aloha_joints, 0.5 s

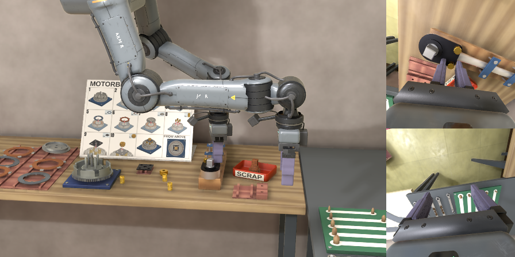R joints 12 0 0 83 0 -96 0, 505 -243 217, 0 0 -100, 0 100 0, 94. L joints -2 29 -31 90 -56 -61 97, 301 214 89, 0 0 -100, -17 98 0, 24. Torso joints 753. Base. Camera 425 -1711 775, -10 95 -29, 99 11 0
[-0.027, 0.501, -0.540, 1.566, -0.978, -1.063, 1.698, 0.26, 0.214, -0.001, -0.007, 1.456, 0.005, -1.671, 0.003, 1.00, 0.753, 0.000, 0.000, 0.000]

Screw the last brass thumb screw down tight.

[-0.224, 0.267, -0.219, 1.610, -0.713, -1.256, 2.297, 0.26, 0.214, -0.001, -0.007, 1.459, 0.005, -1.673, 0.003, 1.00, 0.752, 0.000, 0.000, 0.000]
